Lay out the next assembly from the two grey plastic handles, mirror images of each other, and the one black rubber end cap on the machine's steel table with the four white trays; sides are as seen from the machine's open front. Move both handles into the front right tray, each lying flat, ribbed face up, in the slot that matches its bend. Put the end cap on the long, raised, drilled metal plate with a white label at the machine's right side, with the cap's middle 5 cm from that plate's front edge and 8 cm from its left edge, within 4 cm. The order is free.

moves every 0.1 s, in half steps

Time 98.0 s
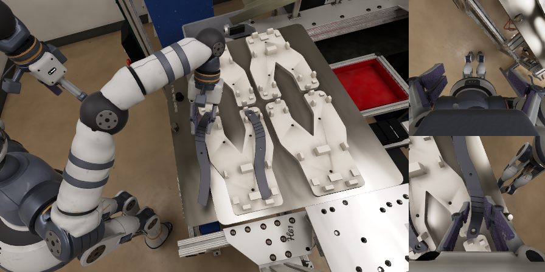C561 R479635329481590460402485512030e436583311 L400602338500600500583500444120e339567357

R542508487499438498500
R526516494499462498500
R512514497
R504508500
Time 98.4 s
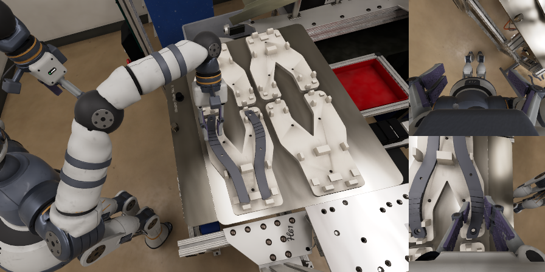C561 R485638327495590456403486482030e435582311 L400602338500600500583500444120e339567357

hold
R500502500
Re494504507
hold
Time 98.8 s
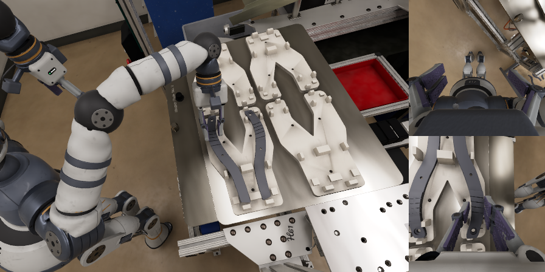C561 R485638327495590456403486482030e434582311 L400602338500600500583500444120e339567356

hold
R500500500500498500500
hold
hold
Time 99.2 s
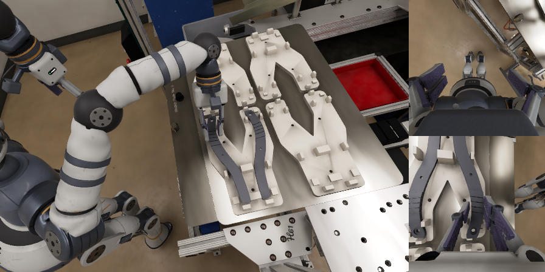C561 R485638327496590456403486481030e434583312 L400602338500600500583500444120e339567357

R501508502
R502520504
R502526504
R501522502
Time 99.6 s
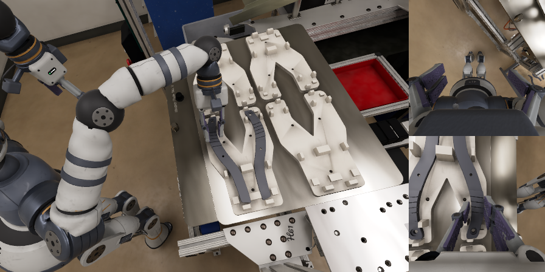C561 R485641327495590456403486481030e434584312 L400602338500600500583500444120e339567357

R498518501
R500514500
R500508500
hold
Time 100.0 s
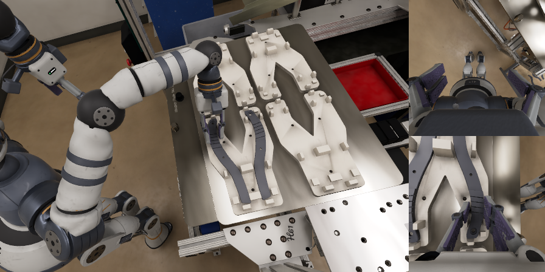C561 R485644327496590456403486481030e434584313 L400602338500600500583500444120e339567357

hold
hold
R500500500500500500516
hold
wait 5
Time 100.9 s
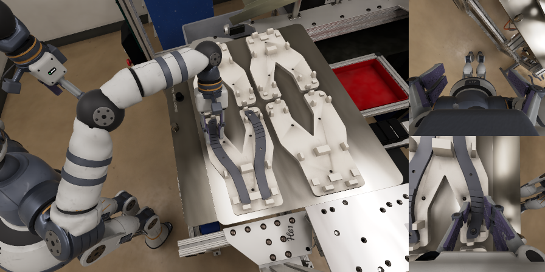C561 R485644327496590456403486481033e434584313 L400602338500600500583500444120e339567357

hold
hold
hold
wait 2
R499466503503496501500
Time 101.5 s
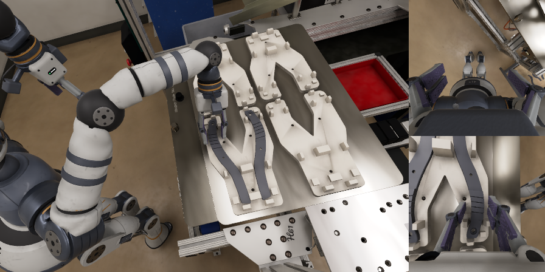C561 R485644327496590456403486481046e434584313 L400602338500600500583500444120e339567357

R495438509506486504503
R481444523516460513500
R470478538524436521500
R464498549530420525500
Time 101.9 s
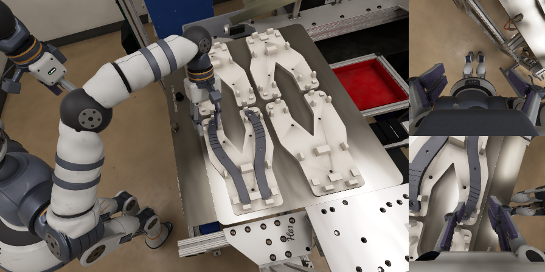C561 R481635333499594467416481450049e431578309 L400602338500600500583500444120e339567357

R463502552531416522500
R462502550529414518500
R463504552529414512500
R466506553529414508500e485470467
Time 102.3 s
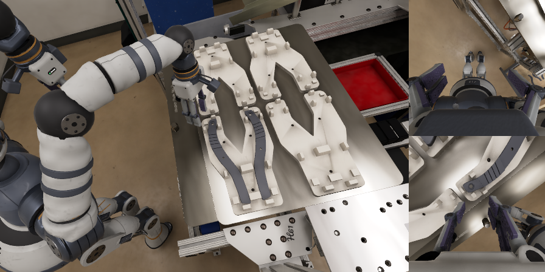C561 R475636342502599484455486412049e428571303 L400602338500600500583500444120e339567357

R464506554529412503500e489472468
R463504552528412499500e495474466
R463500552526412496500e500476463
R465502551524412490500e517480458
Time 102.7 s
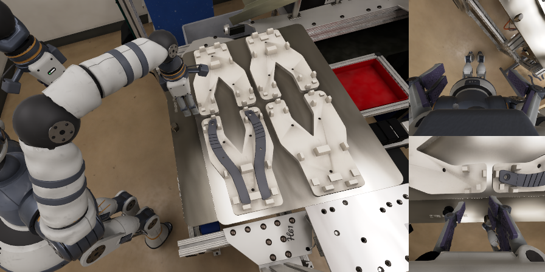C561 R467637353505600505515504401049e426565296 L400602338500600500583500444120e339567356

R466504553524412486500e552488442
R464506554525414481500e565496441
R463510552526414479500e565508452
R462516550524416473500e563518463
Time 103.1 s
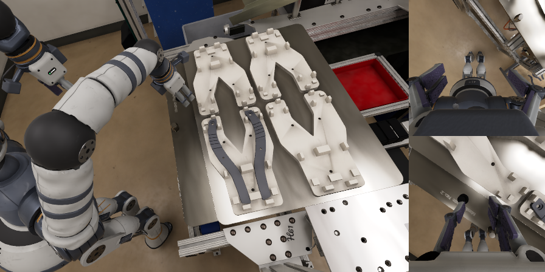C561 R460638363509596525570512429049e436564287 L400602338500600500583500444120e339566357

R464518549522418469500e567528473
R471508540519434473500e556526479
R479500528515452479500e544524486
R489496515508472488500e530518490
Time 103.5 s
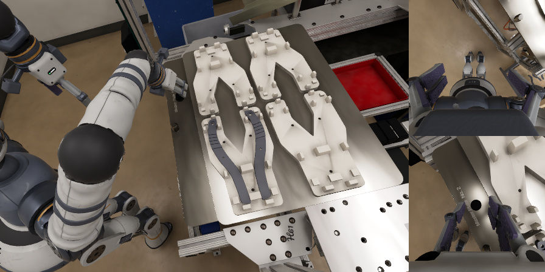C561 R453640372511590543596500473049e446569282 L400602338500600500583500444120e339566356

R497498508505488496500e519512494
R501500502502496499500
hold
hold
hold
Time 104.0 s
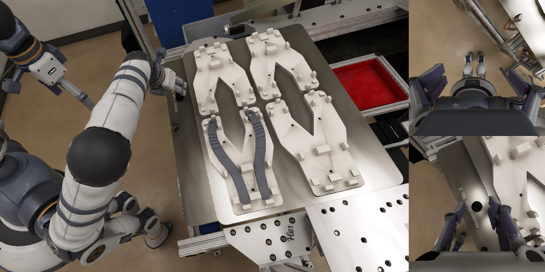C561 R453640372511589544597500477049e449571282 L400602338500600500583500444120e339566357

R500520500e510510503
R500538500e520520507
R500546500e525526507
R500536500e521522504
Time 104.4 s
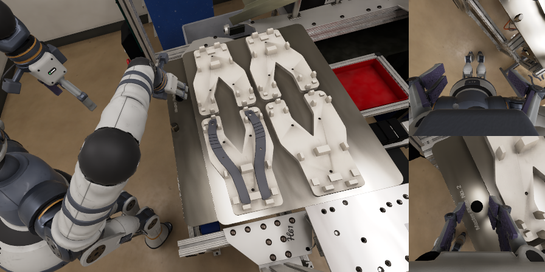C561 R453646372511589544597500476049e452574283 L400602338500600500583500444120e339567356

R499528498e513516505
R500516500e506506504
R500510500
hold
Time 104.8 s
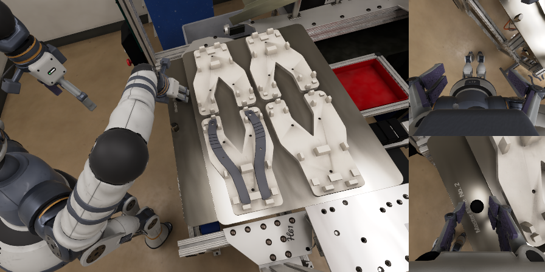C561 R453650372511589544597500476049e454576284 L400602338500600500583500444120e339566356

hold
R500500500500500500460
R500498500500500500460
R500500500500500500460
hold
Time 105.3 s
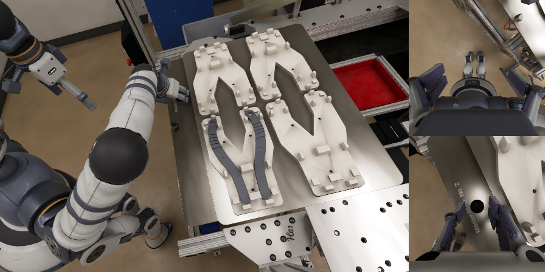C561 R453650372511589544597500476046e454576284 L400602338500600500583500444120e339566357

R500500500500500500460
R500500500500500500473
hold
hold
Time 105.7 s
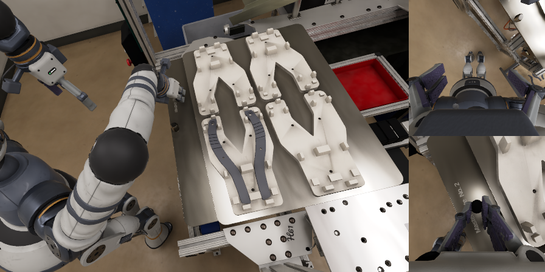C561 R453650372511589544597500476020e454576284 L400602338500600500583500444120e339566357

R500464500e513508488
R502428499500502500500e523514478
R515414489500508500500e527516472
R535426479500514500500e526516470
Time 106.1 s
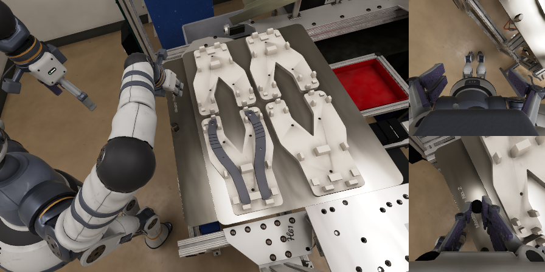C561 R454639372512589544597500474020e457578280 L400602338500600500583500444120e339566356

R562454462500526500500e527516461
R584478446500536500500e526514453
R593492436500542500500e528520447
R591496432500542500500e532528450
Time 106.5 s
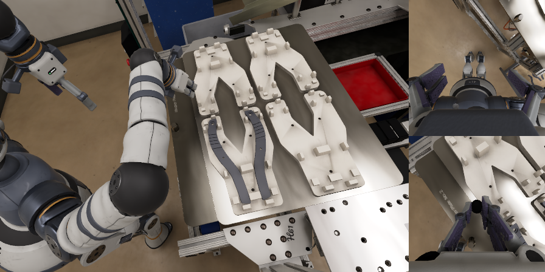C561 R469633362521589541589501455020e463581271 L400602338500600500583500444120e339567357

R592496430498542501500e530532453
R592494428499542498500e525530451
R589498427497542499500e522532459
R588496425499544498500e523538460
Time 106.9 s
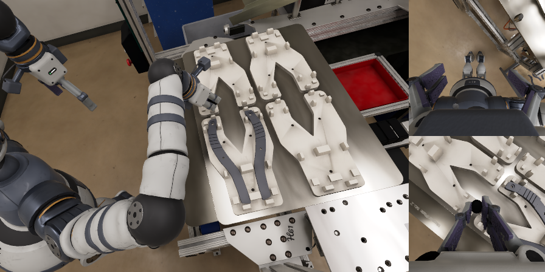C561 R486632348531589534573501432020e468588261 L400602338500600500583500444120e339567357

R585494422500544500500e516530461
R584496420500544500500e515530462
R583494416497544499500e512530467
R580496415497544499500e509526468
